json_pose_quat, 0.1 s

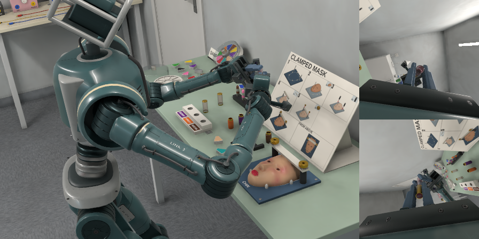R 533 42 321, 35 94 0, -15 5 -99, 15. L 551 98 323, 33 -89 33, -46 15 87, 17. Base. Camera 64 -1430 1024, 11 87 -47, 98 -18 -11
{"right": {"position": [0.533, 0.042, 0.321], "rotation": [0.703, -0.685, 0.180, -0.069], "gripper": 0.015}, "left": {"position": [0.551, 0.098, 0.323], "rotation": [0.760, 0.578, -0.011, 0.297], "gripper": 0.017}, "base": [0.000, 0.000, 0.000]}

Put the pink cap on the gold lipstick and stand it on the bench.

{"right": {"position": [0.533, 0.046, 0.320], "rotation": [0.706, -0.671, 0.224, -0.023], "gripper": 0.000}, "left": {"position": [0.549, 0.094, 0.322], "rotation": [0.759, 0.579, -0.011, 0.297], "gripper": 0.000}}
